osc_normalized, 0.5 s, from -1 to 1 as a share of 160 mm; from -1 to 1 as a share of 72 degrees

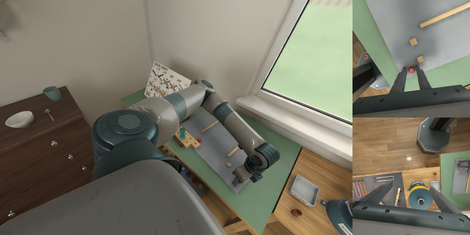R 604 -304 391, 0 0 -100, 0 100 0, 128. L 461 125 22, 0 0 -100, 100 -8 0, 32. Base. Head 62 45. Camera 94 71 691, 33 62 -71, 88 -47 0

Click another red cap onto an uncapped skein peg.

[0.000, 0.000, 0.000, 0.000, 0.000, 0.000, -1.00, 0.000, 0.005, 0.029, 0.001, 0.002, 0.000, 0.86, 0.000, 0.000, 0.000, 0.000, 0.000]
